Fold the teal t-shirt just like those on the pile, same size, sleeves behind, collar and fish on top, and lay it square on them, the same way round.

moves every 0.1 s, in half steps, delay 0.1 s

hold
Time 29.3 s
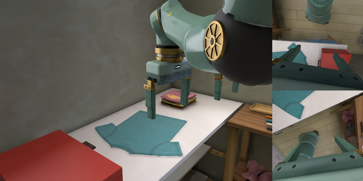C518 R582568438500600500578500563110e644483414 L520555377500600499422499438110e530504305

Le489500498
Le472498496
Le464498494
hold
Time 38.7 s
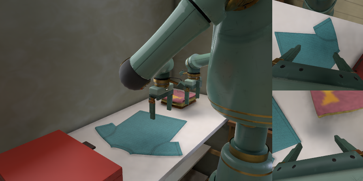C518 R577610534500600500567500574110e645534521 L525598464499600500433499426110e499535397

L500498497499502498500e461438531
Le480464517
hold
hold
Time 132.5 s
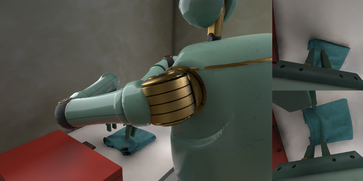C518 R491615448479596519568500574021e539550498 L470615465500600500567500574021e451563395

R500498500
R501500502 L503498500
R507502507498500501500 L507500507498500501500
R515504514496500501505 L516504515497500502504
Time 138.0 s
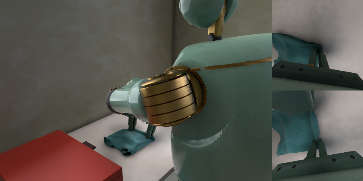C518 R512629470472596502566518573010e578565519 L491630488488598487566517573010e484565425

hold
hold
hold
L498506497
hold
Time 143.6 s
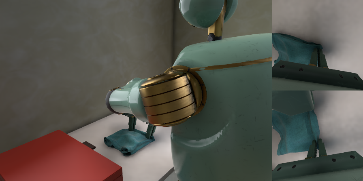C518 R512629470472596501566518572008e578565519 L491629488488598487566517573005e484565425

R498486497507500493500 L494486495505498494500
R496480495509500491500 L493478493509500491500
R495476494509500491500 L495476494509500491500
R496474495509500491500 L497474492509500491500
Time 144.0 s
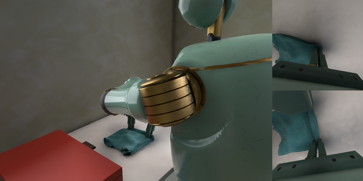C518 R511627470476597505567513573007e574563518 L490627487492599491566512574005e479565422

R496474495509500491500 L495474494510500490500
R497474492510500490500 L495472494510500490500
R497472492511500492500 L496472495512500489500
R496470495511500492500 L498470497512500489500
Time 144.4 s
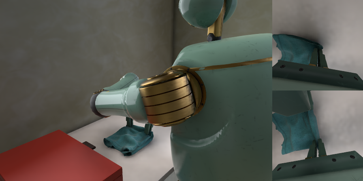C518 R511621468482598511568504574007e566557517 L489621486498600498567503574005e471564417

R498470497510500490500 L498470497512500489500
R498468497512500489500 L498468497512500489500
R499468496512500489500 L498468497513500488500
R500466497512500489500 L499468496513500488500
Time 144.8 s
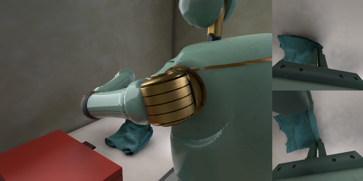C518 R510615468489597519567493574007e558549514 L488615486506600507567491574005e465564412

R499466498512500489500 L500468497513500488500
R500466500513500488500 L501466502513500488500
R503466500513500488500 L501466502513500488500
R504464502513500488500 L504466502515500487500
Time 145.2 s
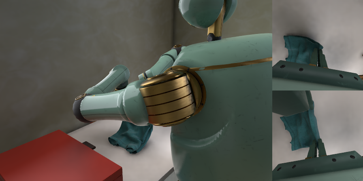C518 R510608468497596528566481573007e551539510 L488608485515597517565478572004e460564407

R504466502512502489500 L504466502515500487500
R505466504513500488500 L505464504515500487500
R506466505513500488500 L506464505513500488500
R507464507513500488500e488460479 L507464507513500488500
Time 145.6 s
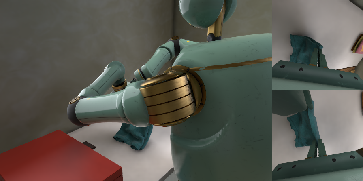C518 R510600468505593536564469570007e546529506 L489601486524593527562464569004e457565403

R510464507512500489500e490462480 L509466509515500487500
R510466507512500489500e491464481 L510466510515500487500
R509468509513500488500 L510468510513500488500
R510466510513502488500 L510466510513500488500
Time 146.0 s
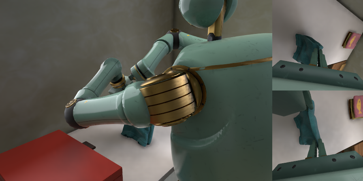C518 R512593470512589545561458567007e544521502 L490593488532587536558452565004e456566401

R511466512512500489500 L511466509513500488500
R514468512512500489500 L513468511513500488500
R513468511512500489500 L512470513513500488500
R511470512510500490500 L511470512513500491500
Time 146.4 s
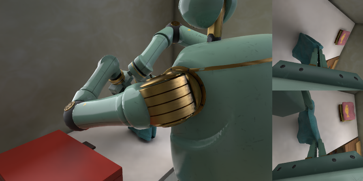C518 R514586472519583552557447563007e543513497 L493587490540581544554441560004e456567400

R512470513510500490500 L511470512513500491500
R514472512510502490500 L512472513512500489500
R513474511511502492500e501476484 L512474513510500490500
R511474512510500493500e503482490 L513474511511500492500
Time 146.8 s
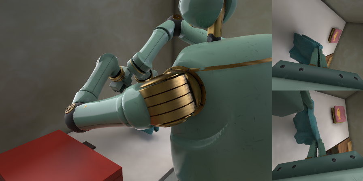C518 R517580475525578558554439558007e544506494 L495581493546573551549432555004e456568400

R513476511509500491500 L513476511511500492500
R511478509509500491500 L513478511509500491500
R509482509508500494500 L509480509507500493500
R505488506505500496500 L504488505
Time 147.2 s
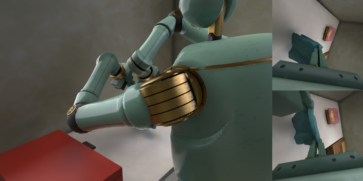C518 R519575477529572563550432554007e544502491 L497576495550567555545425550004e458569401

L501494502503500498500
R502498499 L503498500
hold
hold
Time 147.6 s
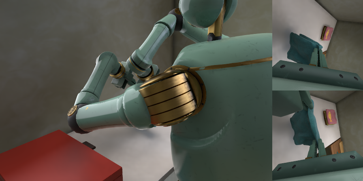C518 R520574478531570564549431553007e545500490 L498574496551564557543423548004e458570401

hold
hold
hold
R502498499
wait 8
B500499497
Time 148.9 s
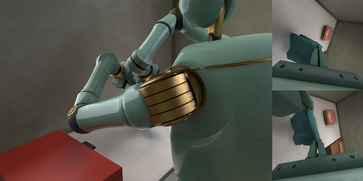C518 R520574478531570564549431553007e545500490 L498574496551564557543423548004e458570401

B501497489
B502494476
L501500502 B502491461
B502487449
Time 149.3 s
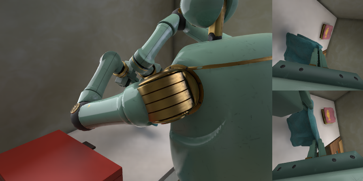C518 R525574482534570563551431550007e549500492 L504574501554564554545423546004e459570406

B503484439
B503483432
B503482426
B503481423
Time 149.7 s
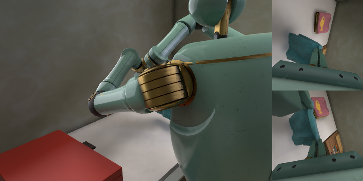C518 R547574495545570555560431540007e570500500 L530574518563564543553423537004e467570430

B504481425
L502498499 B504481428
B503483434
B502486443
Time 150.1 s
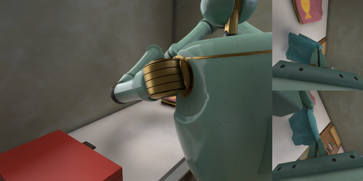C518 R575574505555571544567431526007e600500505 L563574531571564528559423524004e484570459

B502488454
B502491467
B501495481
B501497494
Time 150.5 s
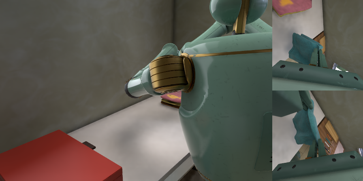C518 R592574507560571537570431518007e618500504 L584574534574564520562423517004e497570475

R496498495 B504494500
B509488501
B514482500
B518477500
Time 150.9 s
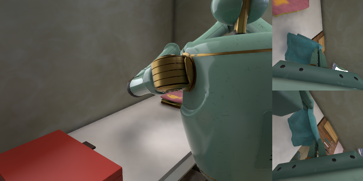C518 R595574510561570537570430518007e622500506 L587574537574564520562423517004e500570479

B520473501
B521471501
B522470500
B521471500
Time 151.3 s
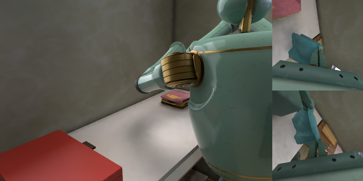C518 R604574522561570537570431518007e630500517 L596574549574564519562423517004e509570489

B519474500
B515479500
B511485500
B506492500
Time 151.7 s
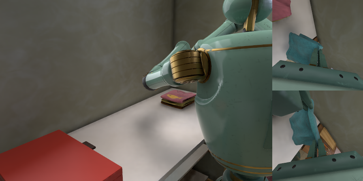C518 R612574532561571537570431518007e639500527 L604574559574564519562423517004e518570500

hold
hold
hold
hold
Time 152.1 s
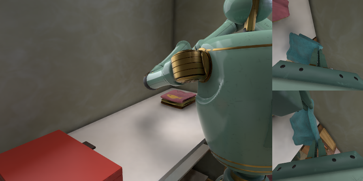C518 R613574532561570537570431518007e640500529 L605574559574564519562423517004e519570502

hold
hold
hold
hold
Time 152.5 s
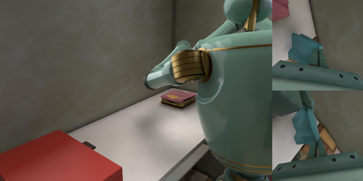C518 R613574533561570537570431518007e640500529 L605574560574564519562423517004e519570501

hold
hold
hold
hold
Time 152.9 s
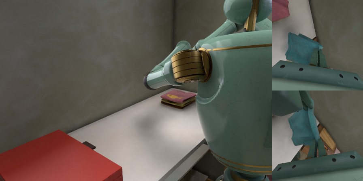C518 R613574533561570537570431518007e640500529 L605574560574564519562423517004e519570501

hold
hold
hold
hold
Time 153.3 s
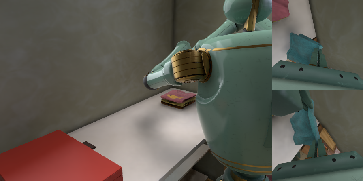C518 R613574533561570537570431518007e640500529 L605574560574564519562423517004e519570501

hold
hold
hold
hold
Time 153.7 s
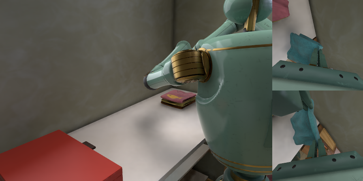C518 R613574533561570537570431518007e640500529 L605574560574564519562423517004e519570501

hold
hold
hold
R499494516502496499500 L496494515502496499500
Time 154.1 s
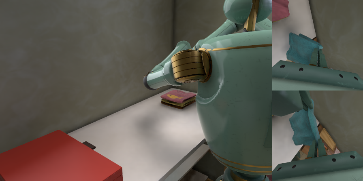C518 R613574533561570537570431518007e640500529 L605574560574564519562423517004e519570501

R497488534500494497500 L492488533502494496500
R497486544500494497500 L491486541502492496500
R497486544502492496500 L489486540502492496500
R498486541502492496500e504496499 L489486540502492496500
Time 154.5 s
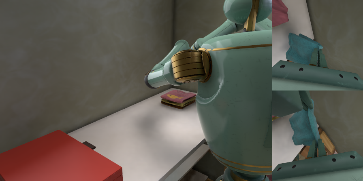C518 R613572540560569539568429520007e642500530 L603572566575562523560422519004e520569503

R497486540502492496500 L491486539504492495500
R495488541503492498500 L490488537504492495500
R495490541502490496500 L489490535502492496500
R495492538502490496500 L487490534502492496500
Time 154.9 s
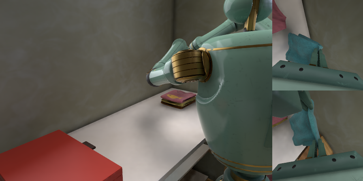C518 R612569549560567544565427523007e643500530 L601570575575560528556420521004e523567504

R496494535503492498500 L489492533504490495500
R495496534503492498500 L488496531504490495500
R492496533503490498500 L487498529504490495500
R492498533503490498500e507522513 L486498528504490495500
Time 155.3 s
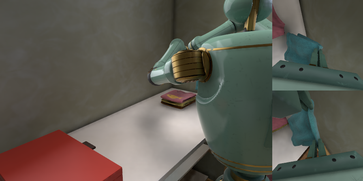C518 R611568557558565548561426527007e645503532 L598569582575557534552418523004e524566505

R493498532503490498500e508526514 L487498527504490495500
R495500531502490496500e507524513 L487500527504492495500
R495498534502492496500e501510504 L486498528502492496500
R493498532502492496500e498504501 L486498528502490496500
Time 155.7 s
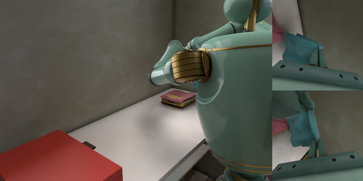C518 R609568564556563553558424530007e646508535 L595569588575553540547415524004e525566505

R493498532503490498500e501510504 L486498528505490496500
R493498532503490498500 L487498527505490496500
R493498532503490498500 L487498527504490495500
R493498532503490498500 L486496528504490495500
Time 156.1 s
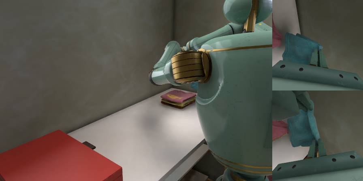C518 R608568571554561558554422532007e646510536 L592569594573550546543414526004e526566506

R493500532502490496500 L486498528504490495500
R493498532502492496500 L486498528504492495500
R493498532503492498500 L486500528504492495500
R493498532503490498500 L486498528504490495500
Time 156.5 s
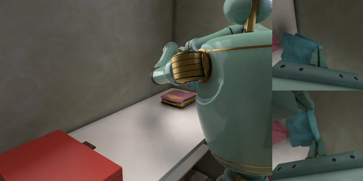C518 R607568578551559562550421535007e647515537 L589569600572547551538411526004e528565506

R493498532503490498500e511536512 L487498527502490496500
R492500530503490498500e507534510 L487498527502490496500
R492500530502490496500e507528507 L484500526504490495500
R492500530502490496500 L486502525504490495500
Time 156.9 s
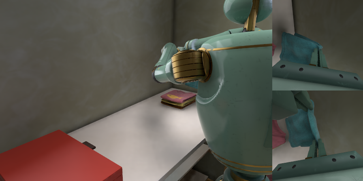C518 R605568585548557566546419537007e648521539 L586569606570543557534410527004e530563507

R494502529503490498500 L486502525505490496500
R493504525503492498500 L488502521503492498500
R495504521503494498500 L487504517503492498500
R493506517503494498500 L488506514504492495500
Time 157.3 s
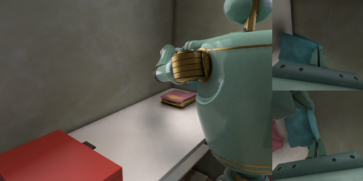C518 R604569591545556570542418538007e649526541 L584570611567540562530409527004e532563508

R493508517503492498500 L488508514504494495500
R492510516503492498500 L491508514505494496500
R495508516503494498500 L491508511503494498500
R495508514503494498500 L491510509503494498500
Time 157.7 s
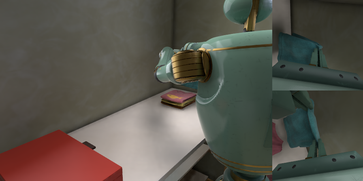C518 R602571595543553573539416539007e648530541 L581572614565537566526407526004e533563508

R495508511503494498500 L491508509505494496500
R496510508 L495510506
R498512504 L495510504
R498512501 L498512501
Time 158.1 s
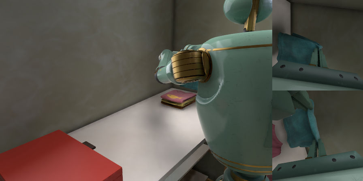C518 R601573598541552575536415539007e648533541 L580574616564534569524406525004e533565507

R499512498 L499512498
R499512498 L499514498
R499514498 L499514498
R500514497 L500514497
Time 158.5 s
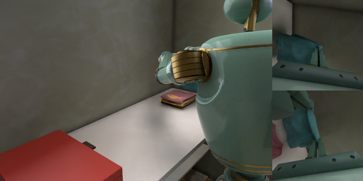C518 R601576598541552575536415539007e647535541 L579577616564534569524406525004e534566507

R500514497 L500512497
R500512497 L499510498
R499510498 L499510498
R499506498
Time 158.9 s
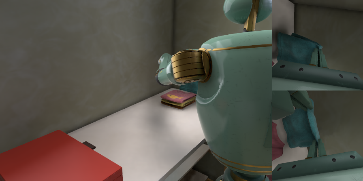C518 R601579598541552575536415539007e647536541 L579580616564534569524406525004e534567507

hold
L502498499
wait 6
R495500494 L495498494
R491500487 L489500488
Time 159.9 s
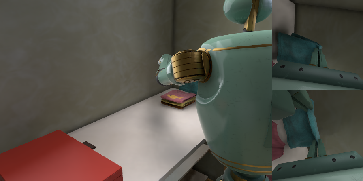C518 R601580598541552575536415539007e647537541 L579581616564534569524406525004e535567507

R485500483 L485500486
R487498485 L487500485
R488498487 L488498484
R487500485 L487500485498500501500
